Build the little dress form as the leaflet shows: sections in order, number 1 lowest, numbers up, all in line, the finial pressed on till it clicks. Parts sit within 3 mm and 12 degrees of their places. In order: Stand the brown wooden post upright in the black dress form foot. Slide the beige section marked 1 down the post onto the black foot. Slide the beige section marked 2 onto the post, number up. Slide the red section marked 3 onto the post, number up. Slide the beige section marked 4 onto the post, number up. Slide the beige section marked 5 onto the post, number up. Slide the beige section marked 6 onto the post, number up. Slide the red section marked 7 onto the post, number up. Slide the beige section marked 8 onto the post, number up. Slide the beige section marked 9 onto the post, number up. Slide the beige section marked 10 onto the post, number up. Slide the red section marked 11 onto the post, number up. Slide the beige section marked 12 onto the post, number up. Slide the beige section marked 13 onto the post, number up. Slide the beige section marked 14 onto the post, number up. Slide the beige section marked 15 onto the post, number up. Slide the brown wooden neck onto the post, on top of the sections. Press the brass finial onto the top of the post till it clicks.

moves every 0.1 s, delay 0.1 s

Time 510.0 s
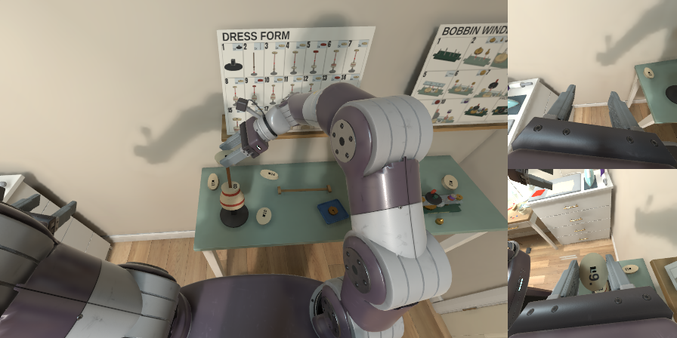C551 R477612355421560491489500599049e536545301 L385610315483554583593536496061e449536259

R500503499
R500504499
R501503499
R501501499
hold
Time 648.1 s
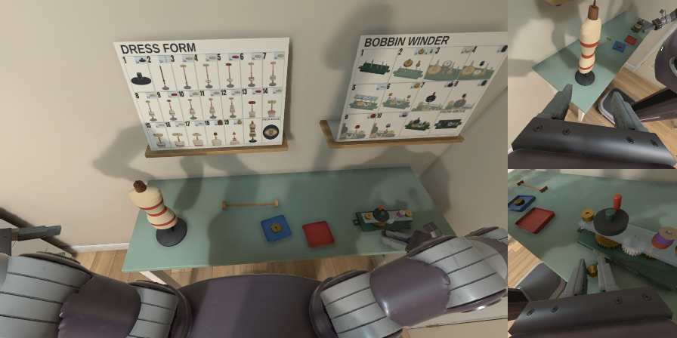C551 R622696330444560556571500571022e614607285 L380633300566560545556499417071e395556267

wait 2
R499497500 L502505503500501500497
R498493499 L505511507500503500500
R493488499500499500500 L509520513500505500497
R487484500500498500500 L513529518500507500500
R477480500500497500500 L516536522500509500497
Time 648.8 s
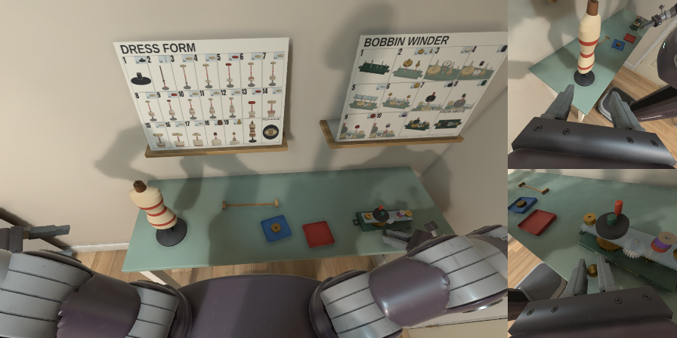C551 R619693330443561556570500571022e612602285 L383640305569560540551499414065e392560272

R467477499500495501500 L518539525500510500500
R459477498500494501500 L518541526500511500497
R452478498500493501500 L519542525500511501500
R449478498500493501500 L519542525501510501497
R449478498501493501500 L519541526501510501500
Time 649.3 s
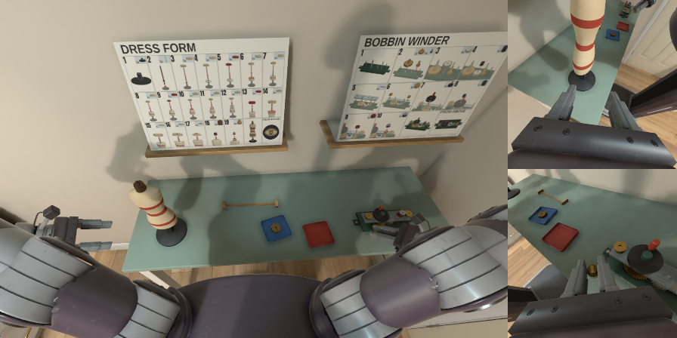C551 R598681329439561550563500577022e602584288 L394663318576560525532499405056e388575288

R449479497501493501500 L519541526500510500497
R449479497500493501500 L518541525500510500500
R449478498500493501500 L517537523501509501497
R449478498500493501500 L515532520501507501500
R449479497500493501500 L510522514501505501497
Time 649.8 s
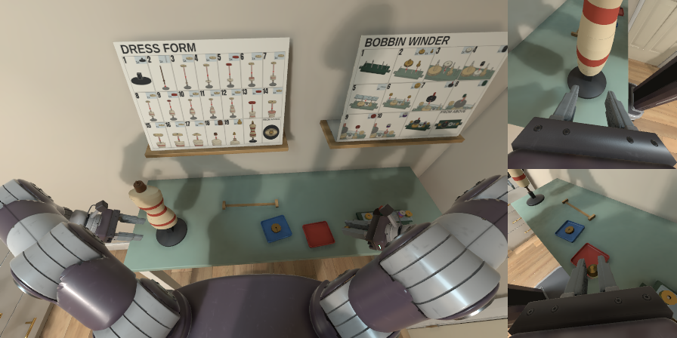C551 R570670328433561543554499584022e587569290 L404685332580560510513499401050e390595304

R450479497500493501500 L506513508501503501500
R450478496500493501500 L503506503500501501497
R450478496501493501500 L501501500500500500500
R450478497501493502500 L500499499501500500497
R450479497500493502500
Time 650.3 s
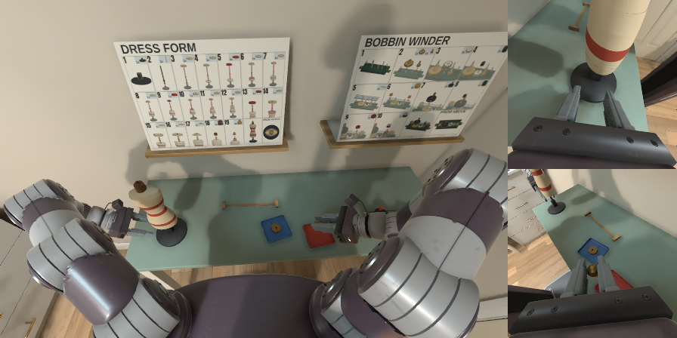C551 R542659328429561534542499591022e567558291 L406690335580560507509500400041e390598306

R451479498500493501500 L501499500500500500497
R451478497500493501500
R451478497500494501500 L501499499500500500497
R451478497501494501500
R451478498501493502500 L500498499500500500497
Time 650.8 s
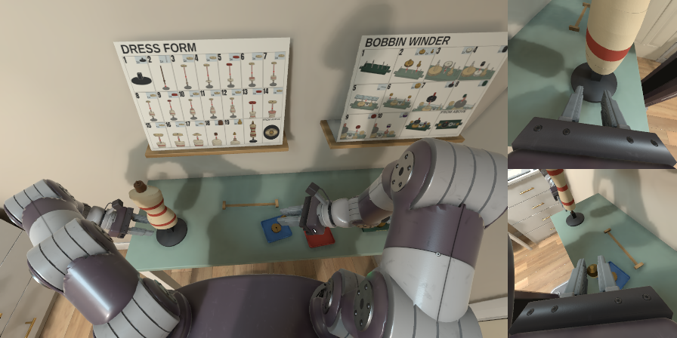C551 R514648327425562524531500595022e549549284 L407690335580560507509500400035e391598307

R451478498500493502500
R451478498500494501500 L501499499500500500497
R452478497501494501500
R452478498501493501500 L501499499500500500497
R451478498500493501500
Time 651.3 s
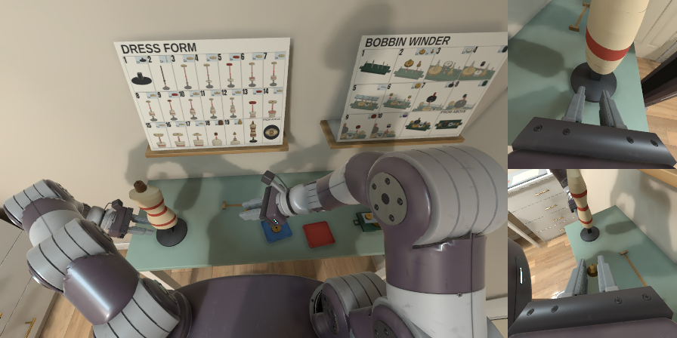C551 R486637326423561515519500598022e540545279 L407690335580560507509500400026e391599307

R451478498500494502500 L501499500500500500497
R451477498500494502500
R450477498500493501500 L501499499500500500497
R450478498501493501500
R450478498501494501500
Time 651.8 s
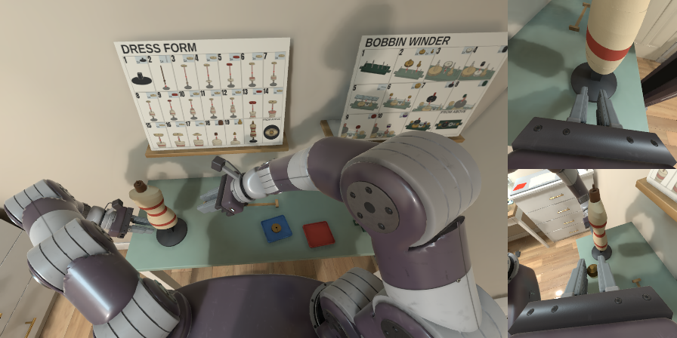C551 R458626325421561505506500600022e532543281 L407690335580560507509499400020e391599307

R451477498500494501500
R451477498500493502500 L501498499
R452478498500494502500
R458481498500495501500
R466484498500496501500
